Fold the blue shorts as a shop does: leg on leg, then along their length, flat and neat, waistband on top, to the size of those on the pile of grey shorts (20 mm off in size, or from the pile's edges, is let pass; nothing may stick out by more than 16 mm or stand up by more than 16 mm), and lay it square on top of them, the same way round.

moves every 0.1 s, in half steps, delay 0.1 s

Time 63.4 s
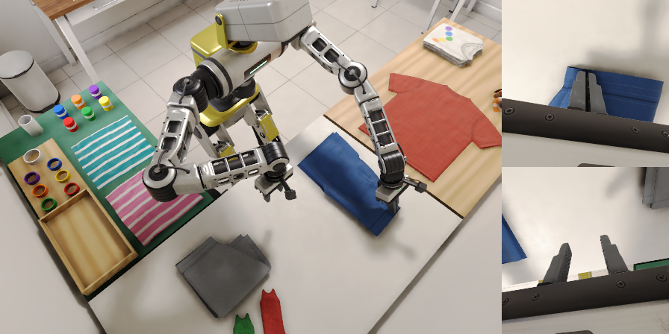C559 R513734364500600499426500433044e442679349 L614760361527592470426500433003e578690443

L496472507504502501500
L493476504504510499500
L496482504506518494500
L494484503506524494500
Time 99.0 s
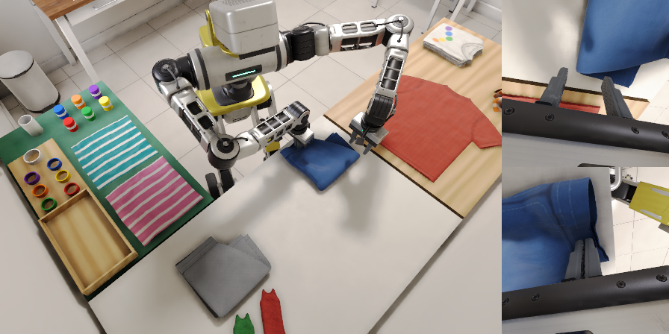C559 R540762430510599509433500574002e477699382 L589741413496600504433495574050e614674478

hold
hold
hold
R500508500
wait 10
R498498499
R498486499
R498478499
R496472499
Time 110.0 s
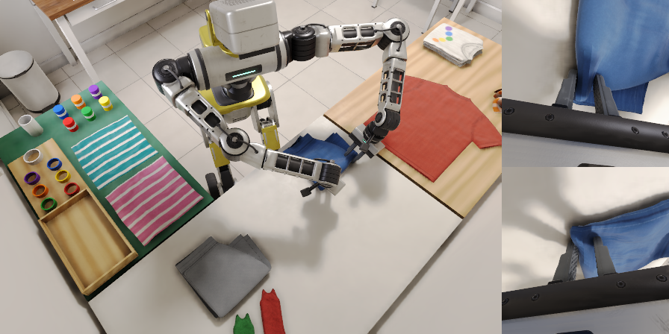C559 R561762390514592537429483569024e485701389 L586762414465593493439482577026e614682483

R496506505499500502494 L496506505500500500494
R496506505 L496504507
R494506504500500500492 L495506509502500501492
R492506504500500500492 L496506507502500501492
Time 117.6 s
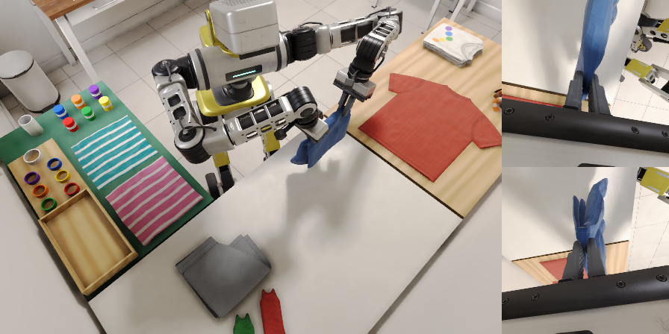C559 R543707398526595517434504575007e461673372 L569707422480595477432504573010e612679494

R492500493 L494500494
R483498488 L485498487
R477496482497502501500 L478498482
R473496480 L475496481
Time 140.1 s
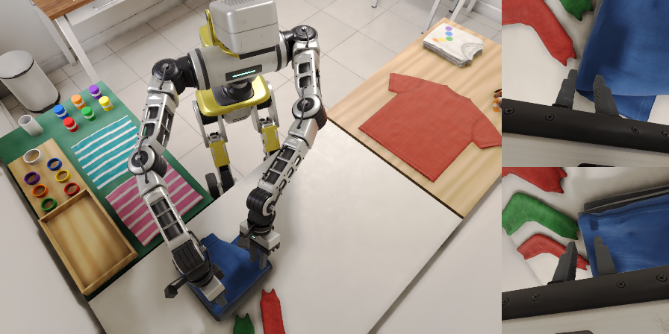C559 R473742288526592471439539569016e426691368 L500742313494586450427531561016e539681402

R487502494494500494500 L504500506497498503500
R491502495494498494500 L504502506495500503500
R495508496 L505508504
R501516498 L502516501
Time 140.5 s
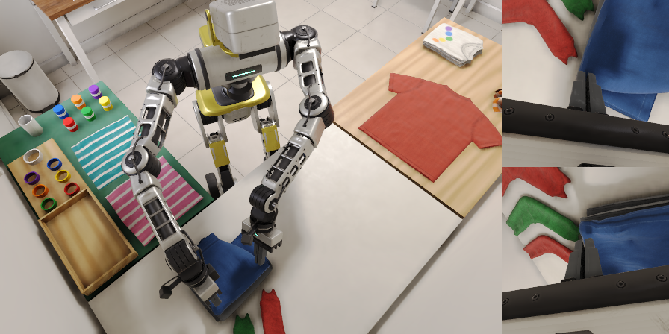C559 R471742287530589467440545567002e421693369 L501742314492584447426531560002e544680402

R503520497 L503520497
R504522495 L504522495
R507522492 L507522492
R510522489 L510522489
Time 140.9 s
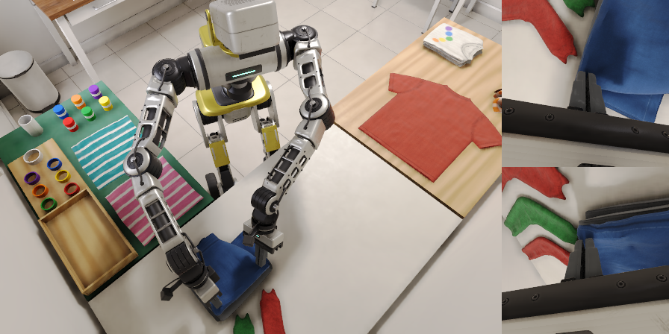C559 R472747286530589467440545566002e423695369 L502747313492584447426531560002e543683402

R513518487 L511520487
R511516487 L511516487
R510514489 L510514489
R509512491 L509512491
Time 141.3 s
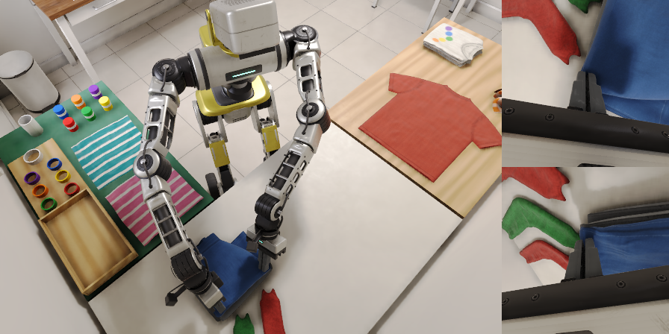C559 R474750283530589467440545566002e429696368 L504750311492584447426531560002e542687402

R507510492 L506510494
R504508495 L504506495
hold
L501502498
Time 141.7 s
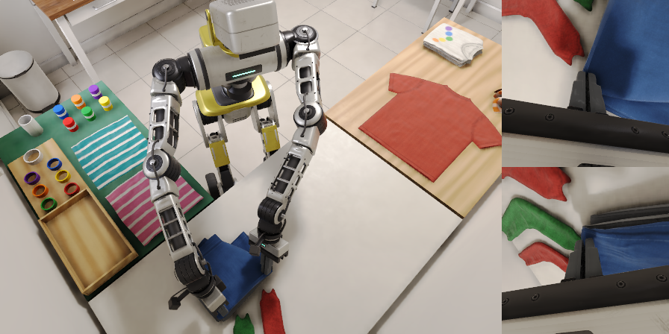C559 R475753282530589467440545566002e435696368 L506752309492584447426531560002e540689402

hold
hold
hold
hold
hold
L500500500
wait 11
R502504501
R502508501
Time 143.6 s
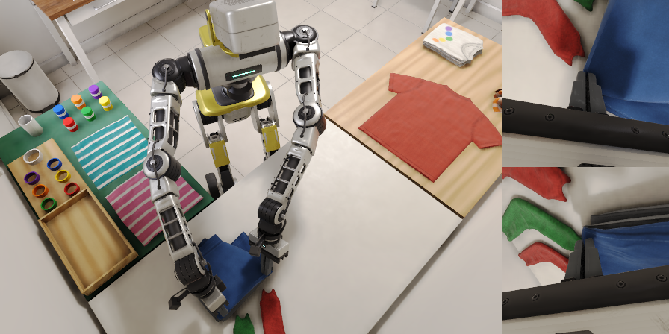C559 R475753282530589467440545566002e435696368 L506753309492584447426531560002e540690402

R501510498
R501508498
R500508500
R500510500
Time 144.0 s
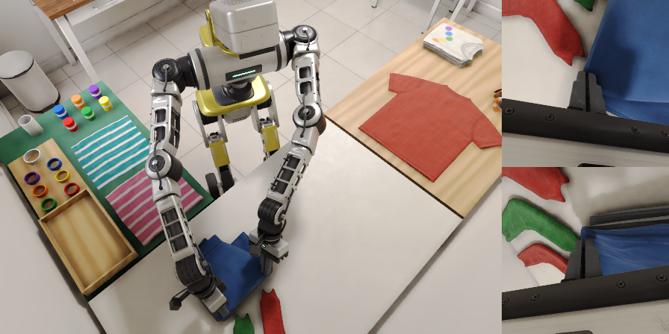C559 R476754282530589467440545566002e436697368 L506753309492584447426531560002e540690402

R498510499
R500508500
R500506500
R500508500
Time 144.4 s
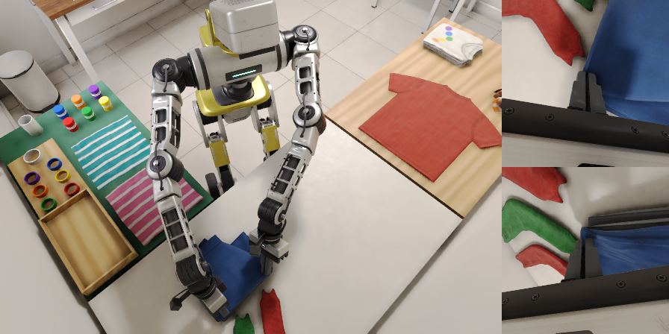C559 R475756282530589467440545566002e436697368 L506753309492584447426531560002e540690402

hold
hold
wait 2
L500502500
L500506500
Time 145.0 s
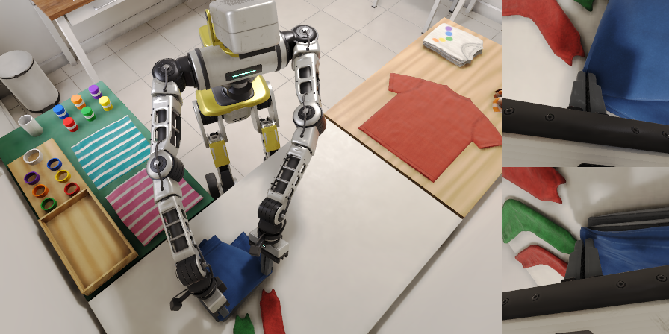C559 R475756282531589467440545566002e437697368 L506753309492584447426531560002e540690402

L500512500
L500514500
L500512500
L501510498
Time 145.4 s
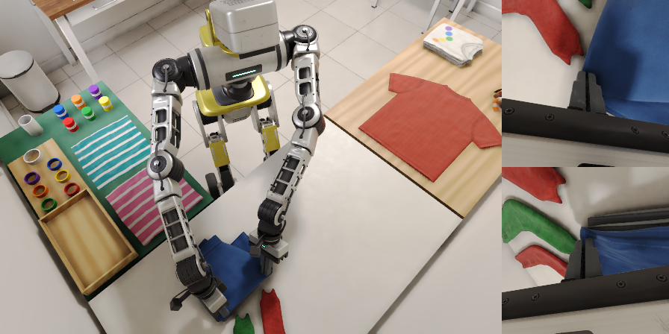C559 R475756282531589467440545566002e437697368 L506755309492584447426531560002e539691402

L501510498
L500508500
L500508500
L500508500
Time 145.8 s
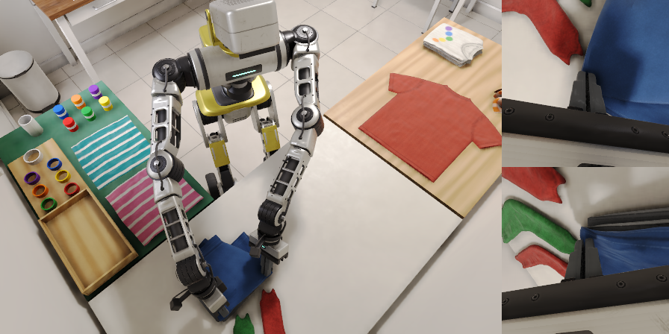C559 R475756282531589467440545566002e437697368 L506756309492584446426531560002e538692402

hold
L500506500
hold
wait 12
R500494500 L499496502
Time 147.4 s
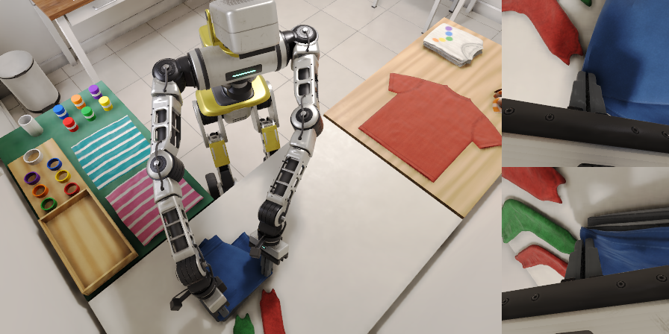C559 R475756282531589467440545566002e437697368 L506756309492584446426531560002e538692402

R500484500 L499484502
R500474500 L502474501
R500466500 L502466501502500501500
R500462500500502500500 L499462502
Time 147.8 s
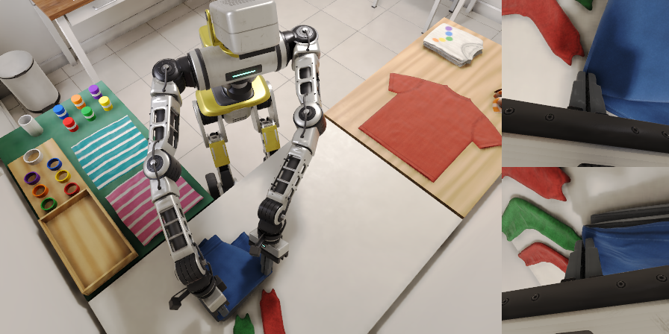C559 R475752282530589467440545566002e435696368 L506752309492584447426531560002e540690402

R499462504502502501516 L499462504503500499517
R493462508505500504500 L502462513507502498500
R489464513506500506516 L504462525511502499515
R482464522508500509500 L508462539513502500500
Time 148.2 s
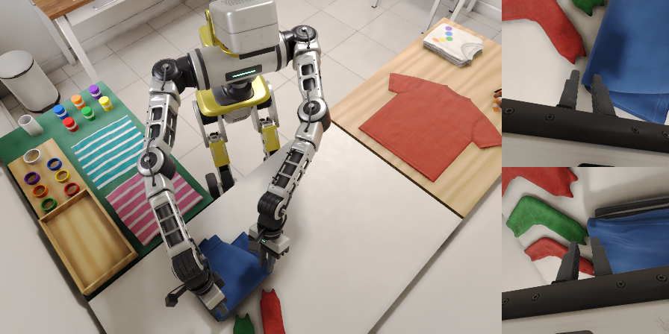C559 R474743284528591469439542568034e431691367 L506743312492587451427528562034e544683402

R478466528509500509516 L509464549513504500516
R475468530511500510500 L509468556511504499500e550454508
R475474530511500510516 L511474556513504500516
R475476530511500510500 L509482556515504501500
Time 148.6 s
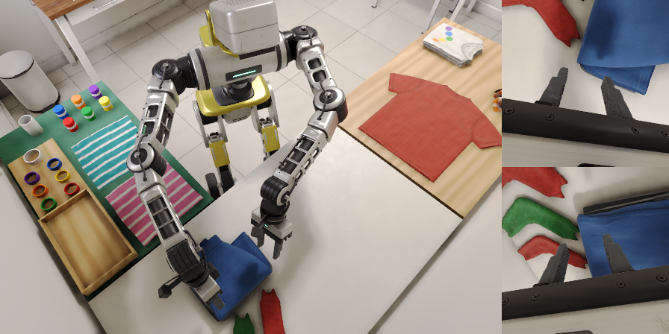C559 R469736290521595476437532571066e425687367 L508736324491591459429523566066e555674404

R476478528512500508515 L505486554516504503515
R477482526514500509500 L505488554516504503500
R479484525511500510513 L506488552514504503513
R482486523511500510500 L504492550514504503500
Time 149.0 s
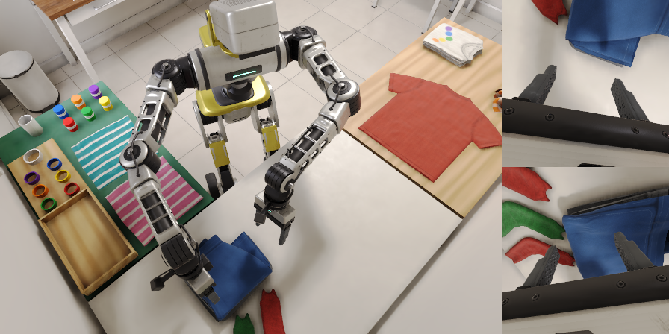C559 R464732296514598484435521573094e423684368 L509733336489595470430514570094e563670406

R480490523509500509509 L503494547512504502510e522486509
R481492519508500507500 L503496543510502501500e518486508
R482494517508500507506 L504496539510502501506e520488511
R487496515506498506500 L504498533509502503500
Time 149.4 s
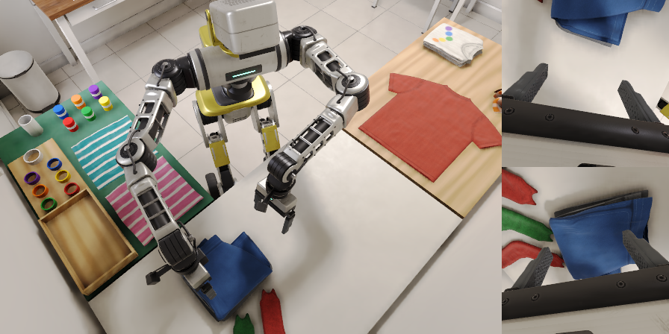C559 R460730300509599490434513574109e421683368 L510732344487596476431508572110e566668408

R492498512505500504500 L503500524506502502500
R494498506 L500500513
R497500501502500501500 L499500504502500501500
hold
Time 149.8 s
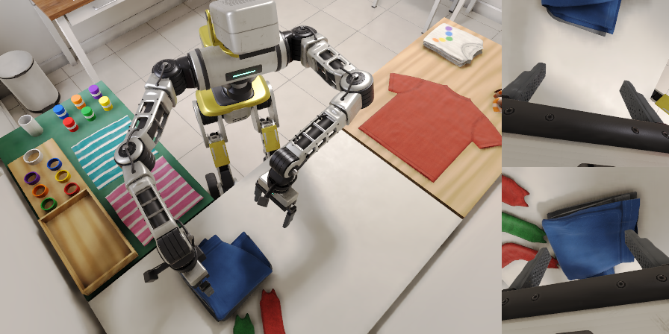C559 R458729302506600493434509574109e420682368 L510731349486597480432505573110e569667409

L500502500
R499498502 L499498502
R493488508 L498490512
R484478516 L496478524
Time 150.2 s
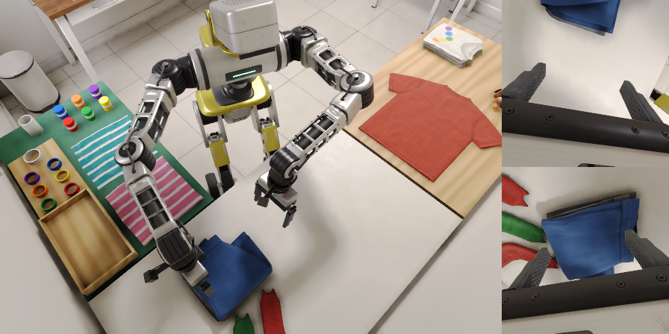C559 R458728302506600494434509574109e419682368 L510731350485597481432504573110e570667410

R480468523 L495468534
R477464526 L493464540
R476462528 L494462544
R476462528 L494464544
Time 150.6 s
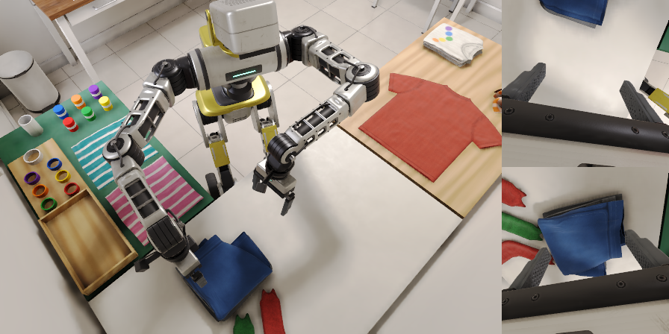C559 R454722307506600493434509574109e413680370 L509724357485597480432505573110e572663412

R479466525 L494468538
R483474520 L496474530e506476513
R490486511 L497486516
L498494506
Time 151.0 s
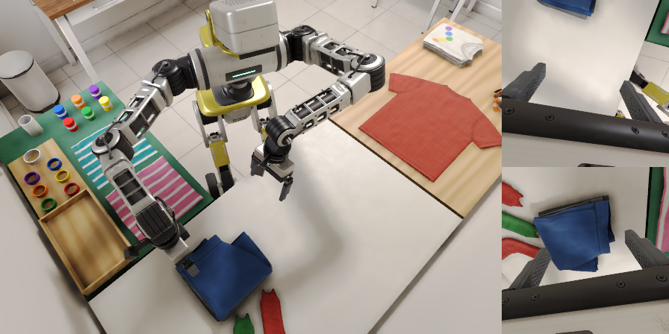C559 R450715312506600493434509574109e406678372 L508718364485597480432505573110e575658415

L500500500
R501500498
hold
hold
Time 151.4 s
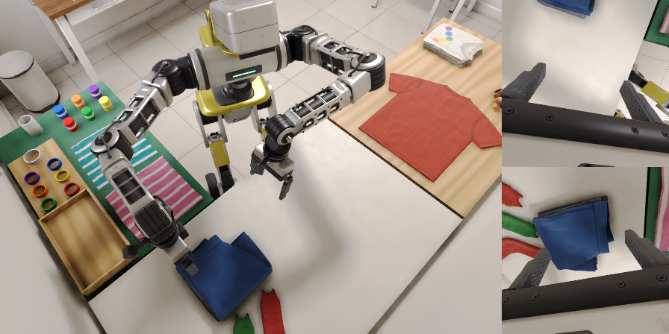C559 R449715312506600494434509574109e406678372 L508718364485597481432504573110e575657416

hold
hold
hold
hold
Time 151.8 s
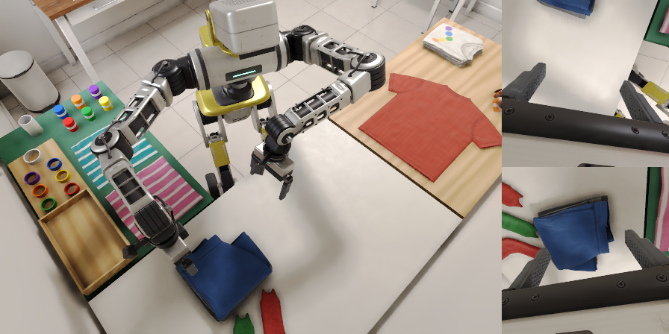C559 R449715312506600494434509574109e406678372 L508718364485597481432504573110e575657416

hold
hold
hold
hold
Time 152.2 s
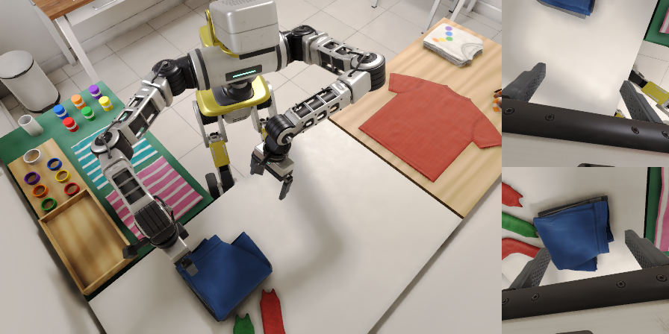C559 R449715312506600494434509574109e406678372 L508718364485597481432504573110e575657416

done
